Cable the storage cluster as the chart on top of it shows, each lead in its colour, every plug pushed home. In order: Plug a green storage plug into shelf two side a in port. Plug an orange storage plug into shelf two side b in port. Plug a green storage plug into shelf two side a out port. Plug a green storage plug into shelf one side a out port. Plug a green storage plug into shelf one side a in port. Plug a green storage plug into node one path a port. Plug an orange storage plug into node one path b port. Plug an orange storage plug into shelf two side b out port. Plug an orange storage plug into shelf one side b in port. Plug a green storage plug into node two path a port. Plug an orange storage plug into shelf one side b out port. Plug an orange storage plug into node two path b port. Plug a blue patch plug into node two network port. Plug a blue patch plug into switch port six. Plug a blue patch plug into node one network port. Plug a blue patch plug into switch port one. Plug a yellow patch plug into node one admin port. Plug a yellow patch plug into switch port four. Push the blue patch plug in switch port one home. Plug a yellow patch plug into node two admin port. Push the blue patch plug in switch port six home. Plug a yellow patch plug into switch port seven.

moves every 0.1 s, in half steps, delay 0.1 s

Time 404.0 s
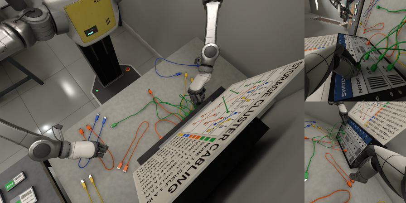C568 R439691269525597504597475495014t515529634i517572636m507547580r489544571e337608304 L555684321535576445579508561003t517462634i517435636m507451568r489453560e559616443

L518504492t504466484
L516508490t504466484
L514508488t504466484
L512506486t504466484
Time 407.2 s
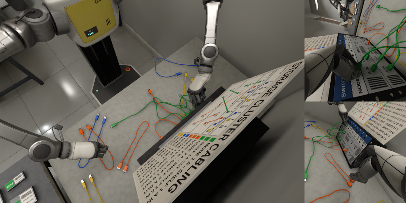C568 R439692269525597504597475495014t515529634i517572636m507547580r489544571e337607304 L555684321536575445578508562012t516468633i516427636m507453574r489454566e559616444

L488500514t499505501m499500502r500502504
Lt500499501m499500502
L496498506t500497500i500501500m500500502r500501502
Lt500496500m500500502
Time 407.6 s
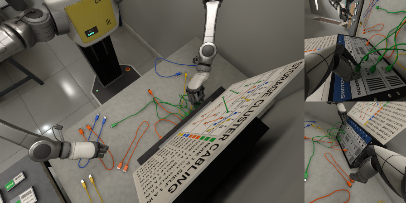C568 R439692269525597504597475495014t515529634i517572636m507547580r489544571e337607304 L553684323536575445578508562015t515472635i516429636m507453577r489456570e559616446

Lm500500502
Lt500496500i500503500m500500503
Lt501494500i501506500m500500502
Li501506500
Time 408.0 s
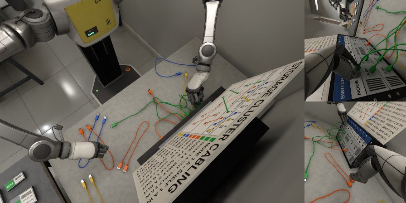C568 R439692269525597504597475495014t515529634i517572636m507547580r489544571e337607304 L553685323536575445578508562009t516467635i516431636m507453580r489457571e559616446

Lt501494500i501506500
Lt500497499i500504499
Lt501484494i502516494m500500498r500500498
Lt503472488i505528487m500500496r500500497
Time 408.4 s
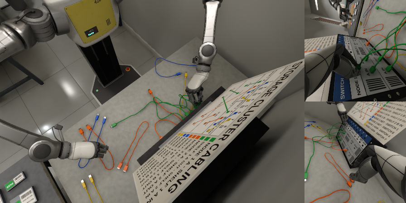C568 R439692269525597504597475495014t515529634i517572636m507547580r489544571e337607304 L553684323536575445578508562005t516465635i517434636m507453580r489457571e559616446

Lt504465484i507533483r500500497
Lt504466485m500500497r500500497
Lt504466485m500500497r500500497
Lt504466485m500500497r500500497
Lt504466484m500500497r500500497
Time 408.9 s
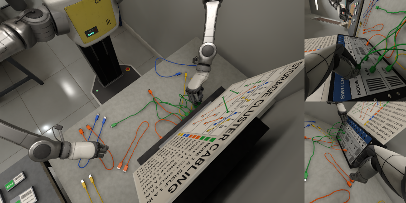C568 R439692269525597504597475495014t515529634i517572636m507547580r489544571e337607304 L553685323536575445578508562003t516464634i517436635m507453576r489456567e559616446

Lt504466484m500500497r500499497
Lt504466485m500500497r500499497
Lt504466485m500500497r500499497
Lt504466485m500500497r500499498
L498496504t504466485m500499497
Lt504466485r500498499
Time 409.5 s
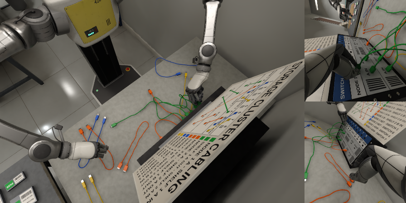C568 R439692269525597504597475495014t515529634i517572636m507547580r489544571e337607304 L553685323536575445578508562003t516463634i517436635m507453570r489455561e559616446

Lt504466485
Lt504466485
Lt504466485
L502498500t504466485
L506498496t504466485
L510498494t504466485
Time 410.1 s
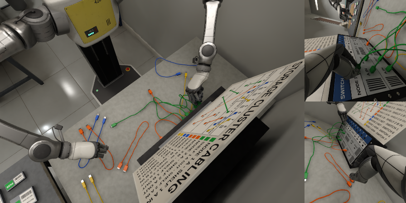C568 R439692269525597504597475495014t515529634i517572636m507547580r489544571e337607304 L553684323536575445579508561003t516463634i517436635m507452568r489453560e559616446

L514498490t504466485
L514500490t504466485
Lt503466485
Lt503466485
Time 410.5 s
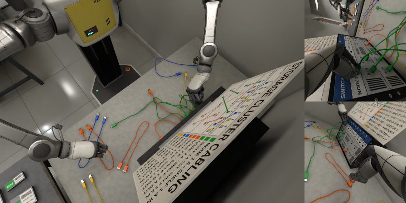C568 R439691269525597504597475495014t515529634i517572636m507547580r489544571e337608304 L553684322535576445579508561003t516463634i517436635m507452568r489453560e559616445

Lt503466485
Lt504466485
L510500492t504466485
L508500488t504466485
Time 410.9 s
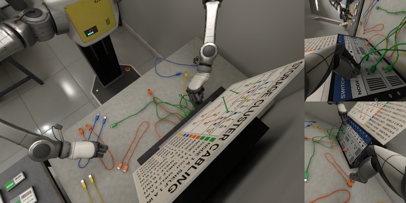C568 R439692269525597504597475495014t515529634i517572636m507547580r489544571e337608304 L553684322535576445579508561003t516463634i517436635m507452568r489453560e559616445

L510498490t504466485
L512496492t504466485
L514498494t504466485
L516502496t504466485
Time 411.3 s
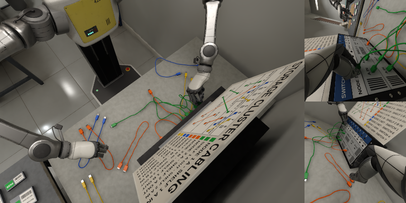C568 R439692269525597504597475495014t515529634i517572636m507547580r489544571e337608304 L554684322536576445579508561003t516463634i517436635m507452568r489453560e559616444

L510504498t504466485
L508506496t504467485
L506504494t504467485i507533484
L504502492t504467485
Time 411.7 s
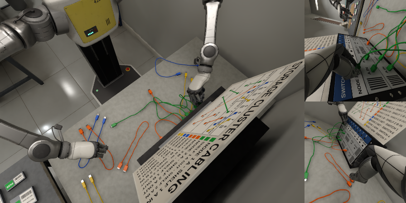C568 R439691269525597504597475495014t515529634i517572636m507547580r489544571e337608304 L554684322536575445579508561003t516463634i517436635m507452568r489453560e559616444

L506498492t504467485
L508496496t504467485
L510498496t504467485
L510500496t504467485
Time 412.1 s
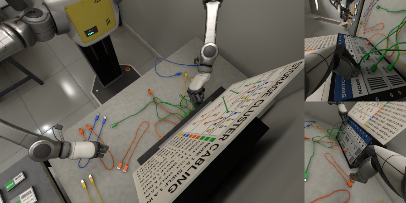C568 R439692269525597504597475495014t515529634i517572636m507547580r489544571e337608304 L554684322535576445579508561003t516463634i517436635m507452568r489453560e559616444

L508502496t504467485
Lt504467485
Lt504467485
Lt504467485
Lt504467485
L504500498t504467485
L498498504t504467485
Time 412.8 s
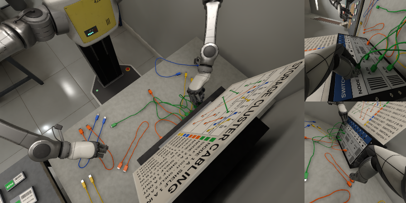C568 R439692269525597504597475495014t515529634i517572636m507547580r489544571e337608304 L554684322535576445579508561003t516463634i517436635m507452568r489453560e559616444

L498498506t504467485
Lt504467485i507533483
Lt504467485
L498498504t504467485
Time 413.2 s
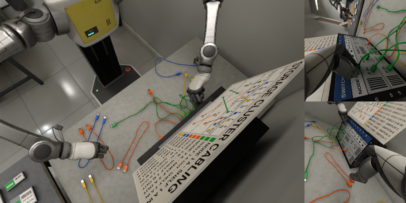C568 R440692269525597504597475495014t515529634i517572636m507547580r489544571e337607304 L554684322536575445578508562003t516463634i517436635m507452568r489453560e559616445

Lt503470487i506531485
Lt501486495i502515495
Lt500501500i500499500
hold
Li500499500
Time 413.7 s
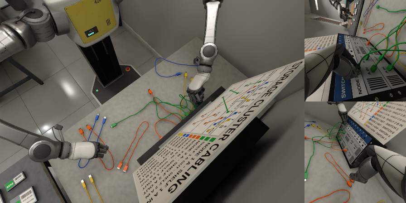C568 R439692269525597504597475495014t515529634i517572636m507547580r489544571e337607304 L554684322536575445578508562005t516464634i517435635m507452568r489453560e559616445

Lt500500499
Lt500501500i500499500
Lt500503499i500497499
Li500496499
Lt500503500i500498500m500500502r500501502
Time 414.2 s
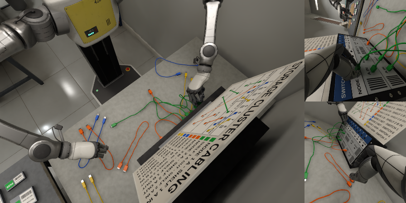C568 R439692269525597504597475495014t515529634i517572636m507547580r489544571e337607304 L554684322536575445578508562009t516467634i517432635m507452568r489453560e559616445

Lm500501505r500502505
L494488512t500501501m500502508r500503507
L484476524m499501507r500502507
L471466540500502500500m499499504r500501506
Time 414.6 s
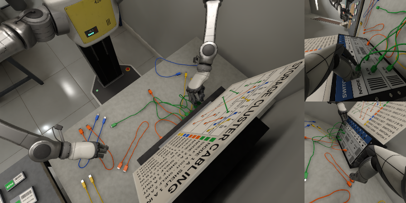C568 R440692269525597504597475495014t515529634i517572636m507547580r489544571e337607304 L553683323536575445578508562012t515469634i517430635m507453574r489456566e559615446

L459460555500508500500m500499504
L443466569500524500500
L429476581500544500500r500500501e507504564
L419486589500556498500m500500502
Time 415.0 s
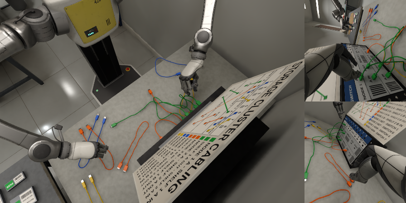C568 R439692269525597504597475495014t515529634i517572636m507547580r489544571e337607304 L542675336529575440586507551012t515469634i517430635m507453579r489456571e559608456

L417490593500562498500
L415490589500566500500
L417490583500568500500
L427492571500570500500
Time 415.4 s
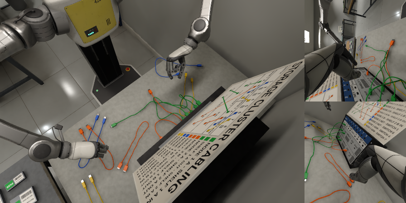C568 R440692269525597504597475495014t515529634i517572636m507547580r489544571e337607304 L523673354502574433599506508012t515469634i517430635m507453580r489456571e560610468

L437496559500572500500
L451498541500572500500e501504446
L462502527500570500500e499504424
L472504510500570500500
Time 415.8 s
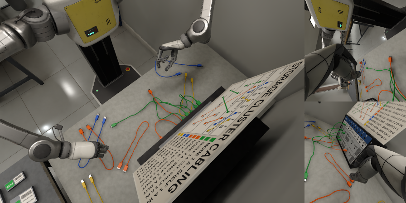C568 R440692269525597504597475495014t515529634i517572636m507547580r489544571e337608304 L509672366465573442588504452012t515469634i517430635m507453580r489456571e560611462

L480506498500572500500
L486508490500572500500
L490510486500570500500
L490516484498570500500e468516378
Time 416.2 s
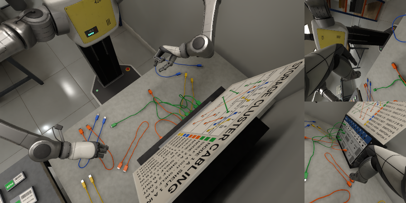C568 R440692269525597504597475495014t515529634i517572636m507547580r489544571e337607304 L505674366440572466552504415011t515469634i517430635m507453580r489456571e558614440

L490526482498570500500
L488540480498570498500
L488554480498570498500
L490570480498570500500
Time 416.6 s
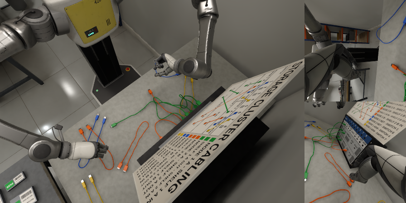C568 R439692269525597504597475495014t515529634i517572636m507547580r489544571e337607304 L503681363431572495509502400011t515469634i517430635m507453580r489456571e551618422

L488586480500570500500e424536387
L486602480500570500500e406522383
L488610480498570500500e402532393
Re508502496 L488608480498566500500e407554413
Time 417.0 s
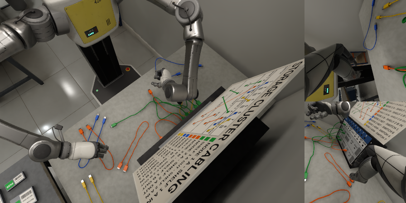C568 R439692269525597504597475495014t515529634i517572636m507547580r489544571e337607304 L501700360436571530459501409011t515469634i517430635m507453580r489456571e536625399

L490598484498560500500
L492578490498548500500
L492554494496532498500
L494530496496518498500
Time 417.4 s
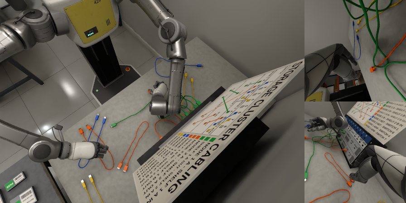C568 R439692269525597504597475495014t515529634i517572636m507547580r489544571e337607304 L499719357451570553427500432011t515469634i517430635m507453580r489456571e520636385

hold
hold
L500498504
Lt500501500i499499500
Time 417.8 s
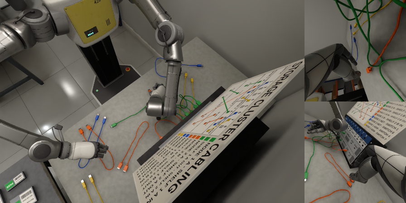C568 R439692269525597504597475495014t515529634i517572636m507547580r489544571e337607304 L499722357455571554423500436011t515469634i517430635m507453580r489456571e517638383

L494510506498506498500t500502500i500498500
L486524512494516494500
L478540516488524492500i500499500
L474550518486526490500
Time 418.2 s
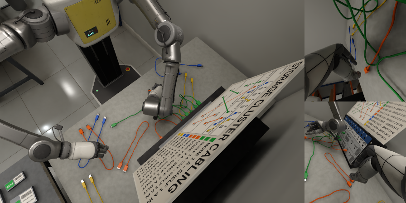C568 R439692269525597504597475495014t515529634i517572636m507547580r489544571e337607304 L497726358461574555419500442014t515471634i517428635m507453581r489456571e516638383

L480548516488520492500
L490538510494510496500
L498522504
L500508502
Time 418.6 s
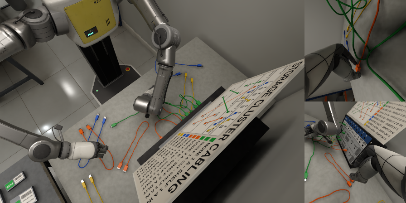C568 R439692269525597504597475495014t515529634i517572636m507547580r489544571e337607304 L494736360471579555412501452014t515471634i517428635m507453581r489456571e513640381

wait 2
Lt501497500i500502500
Lt501495500i500505500
hold
Lt501496500i501506500
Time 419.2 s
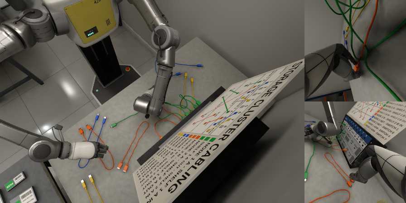C568 R439692269525597504597475495014t515529634i517572636m507547580r489544571e337607304 L494736360471579554412501452012t515469634i516429636m507453580r489456571e512640381

Lt501496500i501506500
Lt501496500i501507500
Lt501496500i501508499
Lt500495498i501510497m500500499
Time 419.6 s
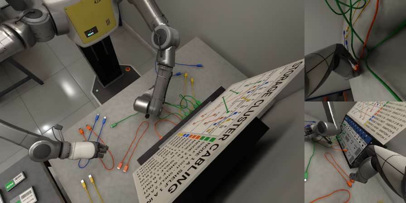C568 R439692269525597504597475495014t515529634i517572636m507547580r489544571e337607304 L495736360471579554412501452006t516465634i516433637m507453580r489456571e512640381

Lt501484495i503519493m500500497r500500497
Lt503475490i505527488m500500496
L498496502t503473489i505527488r500500497
L500484502t503473489i505527488m500500497r500500497
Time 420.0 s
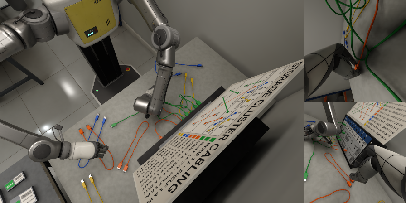C568 R439692269525597504597475495014t515529634i517572636m507547580r489544571e337607304 L494736360471579555412501452003t516464634i517436636m507453577r489456569e512640381

L500474502t503474490m500500497r500500497
L500470504t502482494i502519493m500500497r500500497
L500474504t501488497i501513496m500500497r500500497
L500484504t501488496m500500497r500499497
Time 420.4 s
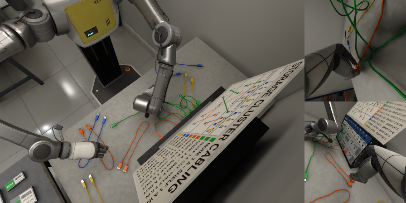C568 R439692269525597504597475495014t515529634i517572636m507547580r489544571e337607304 L494732360471579554412500452003t516464634i517436636m507452574r489456566e514637381

Lt501487496m500500497r500499497
L500498502t501487496m500500497r500499497
hold
Lt501487496m500499497r500499499
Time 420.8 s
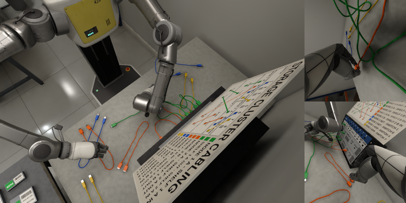C568 R439692269525597504597475495014t515529634i517572636m507547580r489544571e337607304 L494730360471579554412500452004t516464634i517435636m507452571r489455562e514636381

Lt501487496i502514495r500498499
L500488502t502484495i503517494
L502474502t502483495
L506456500500490500500t502483495
